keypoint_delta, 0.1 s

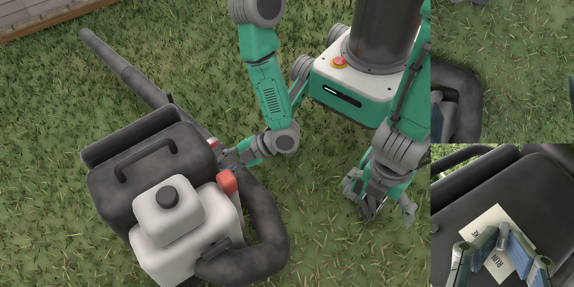R -117 889 568, -87 49 -4, 39 64 -66, 11. L 226 710 336, 0 100 0, 71 0 -70, 116. Base. Camera 1114, -12 80 59, 99 15 0

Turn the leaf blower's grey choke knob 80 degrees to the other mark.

R496495506509516485502499498 L500500500500499500500500500 B500500500
